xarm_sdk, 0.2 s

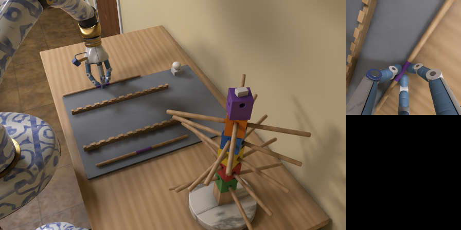R 423 359 19, 0 -28 -96, -2 96 -28, 14, tips 0 -12 148, 12 9 148, -14 9 148. Base. Camera 284 -680 807, 28 67 -68, 92 -38 0
arm.set_servo_cartesian([422.9, 358.8, 19.2, -163.6, -0.3, -178.9])
arm.set_gripper_position(81)
arm.move_thumb(0.0, -12.1, 147.6)
arm.move_index(12.4, 9.1, 147.5)
arm.move_middle(-13.8, 9.4, 147.8)
base.move(0.0, 0.0, 0.0)

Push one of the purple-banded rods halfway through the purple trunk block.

arm.set_servo_cartesian([422.8, 359.1, 17.8, -163.8, -0.3, -178.9])
arm.set_gripper_position(2)
arm.move_thumb(0.0, -4.1, 142.5)
arm.move_index(11.8, 3.7, 144.6)
arm.move_middle(-19.9, 5.8, 146.9)
